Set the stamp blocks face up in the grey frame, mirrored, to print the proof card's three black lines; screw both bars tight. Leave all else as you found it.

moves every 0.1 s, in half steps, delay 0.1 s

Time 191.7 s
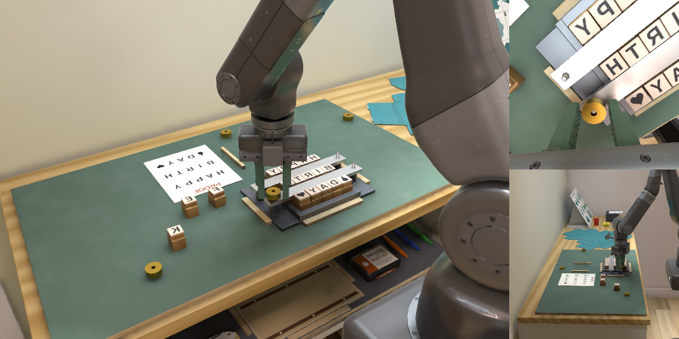C531 R504617421500600500600500504031e527479380

R502500499500398500500
R502500499500398500500
R502498499500396500500
R500498500500396500500
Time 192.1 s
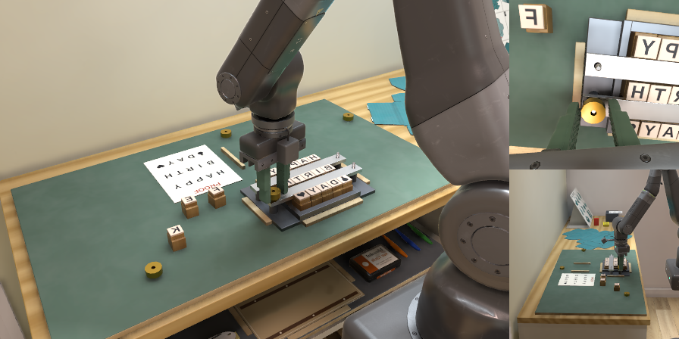C531 R505617421500600500575500566031e527479380

R499500498500396500500
R501500497500396500500
R502498499500396500500
R502498499500396500500
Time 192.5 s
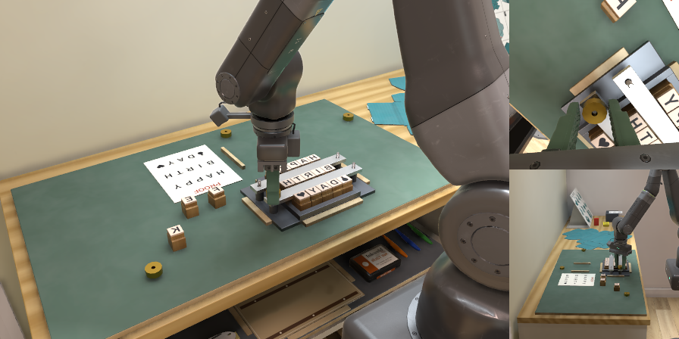C531 R504617421500600500496500600031e527479380

R502498499500396500500
R502500499500396500500
R502500499500396500500
R502498499500398500500
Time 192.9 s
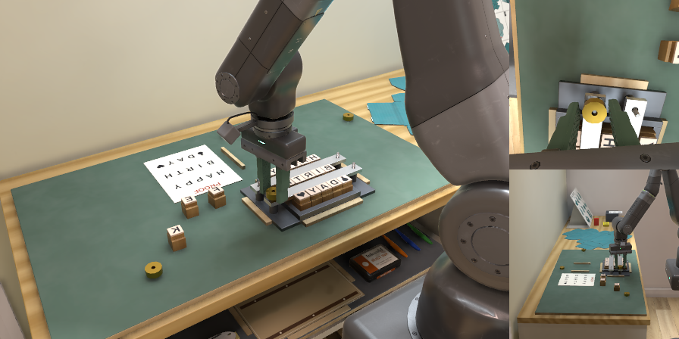C531 R505617421500600500426501568031e527479380

R502498499501398502500
R502500499501396502500
R502500499500396500500
R500498500500420500500
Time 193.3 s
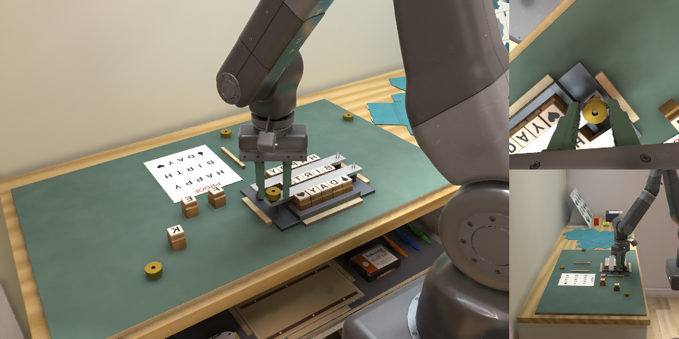C531 R505617421500600500400500496031e527479380

R500498500500462500500
R502500499500490500500
hold
R502498499500500500468
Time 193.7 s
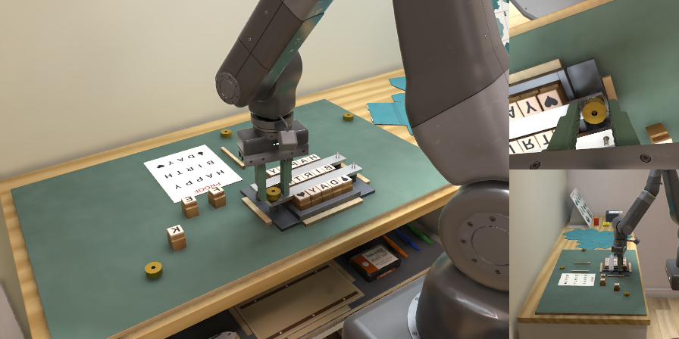C531 R505617421500600500405500469031e527479380

hold
hold
hold
hold
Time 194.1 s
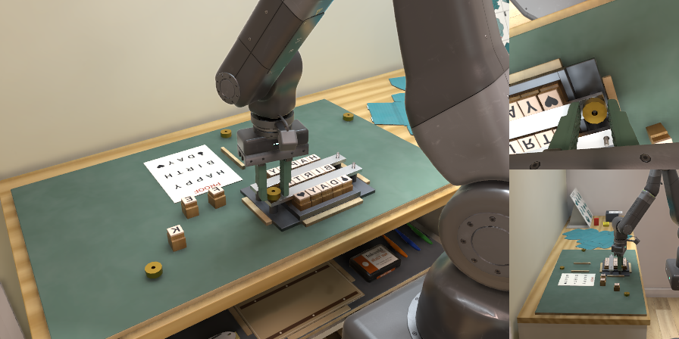C531 R504617421500600500405500469024e527479380

hold
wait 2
R502500499500542500500
R502500499500582500500
R502500499500594500500
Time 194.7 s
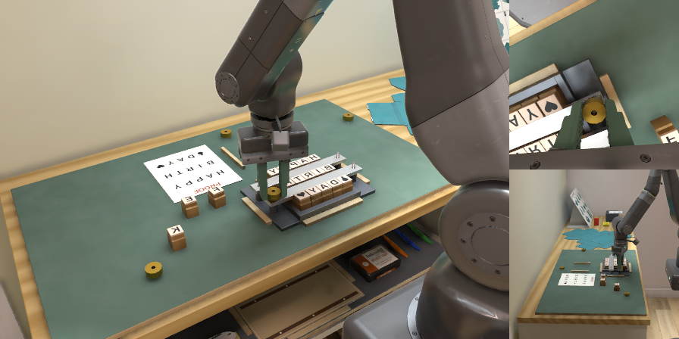C531 R504617421500600500400500490023e527479380

R502500499500594500500
R502500499500596500500
R502500499500596500500
R502500499500596500500
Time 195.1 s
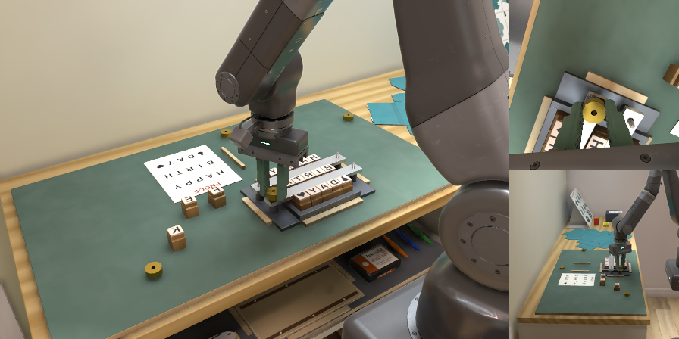C531 R504617421500600500419500558023e527479380

R502500499500588500500
R502500499500554500500
R502500499500520500500
hold
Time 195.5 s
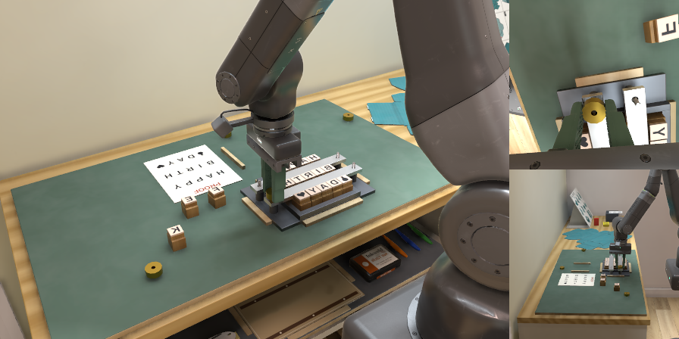C531 R504617421500600500458500591023e527479380

hold
R502500499500540500500
R502500499500580500500
R502500499500594500500
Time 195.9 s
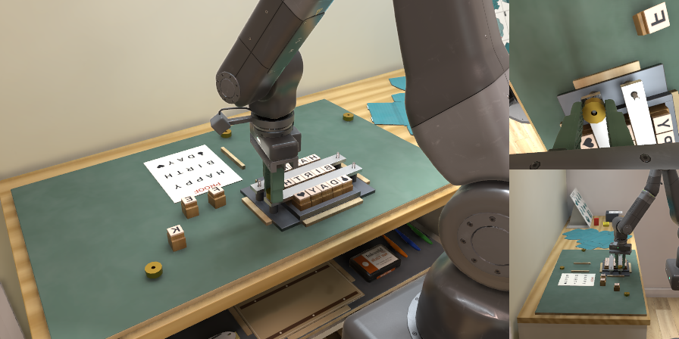C531 R504617421500600500478500598023e527479380

R502500499500594500500
R502500499500594500500
R502500499500596500500
R502500499500596500500
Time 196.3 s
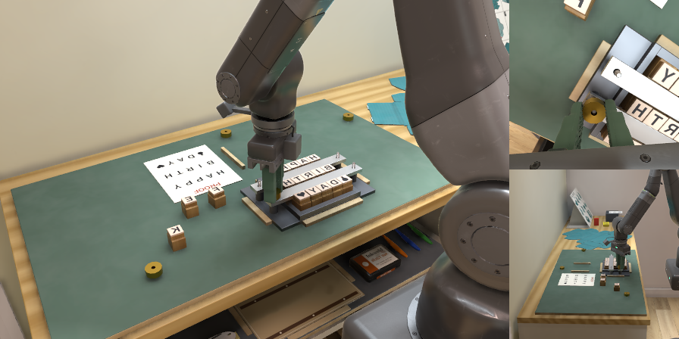C531 R504617421500600500548500588023e528479380

R502500499500590500500
R502500499500556500500
R502500499500520500500
R502500499500506500500
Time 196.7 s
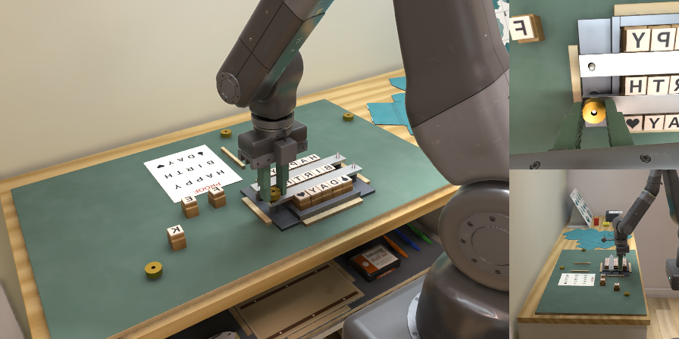C531 R504617421500600500584500554023e527479380

hold
hold
R502500499500534500500
R502500499500564500500
R502500499500576500500
